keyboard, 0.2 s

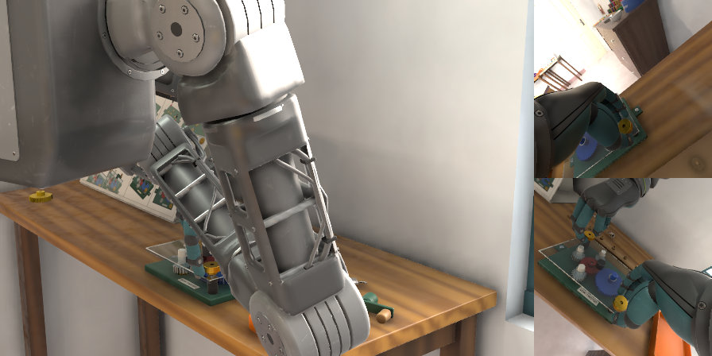R -85 420 1134, -1 100 0, 68 1 73, 34, tips 15 22 124, 24 72 126, 6 71 125, -10 41 60. L -109 418 1317, 0 100 0, 85 0 53, 31, tips 15 -24 124, 24 -70 125, 5 -69 125, -11 -43 56. Base. Camera 1278, 0 24 97, 100 1 0

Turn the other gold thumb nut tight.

R> w1 q5 x1 ring 0 0 3 L> q5 z2 middle 1 -1 0 ring 1 2 5
